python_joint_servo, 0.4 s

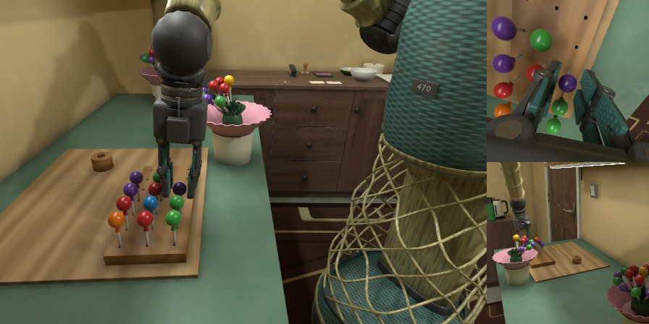R joints 130 13 31 100 -51 -43 -11, 773 -62 94, 10 0 -100, -89 46 -9, 29. Torso joints 615. Camera 917 392 380, -46 -76 -46, -86 51 2
arm.servo_j([2.269, 0.221, 0.548, 1.749, -0.896, -0.752, -0.194])
arm.gripper.move(0.029)
torso.move(0.615)

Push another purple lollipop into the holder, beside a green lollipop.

arm.servo_j([2.265, 0.227, 0.552, 1.747, -0.890, -0.756, -0.201])
arm.gripper.move(0.012)
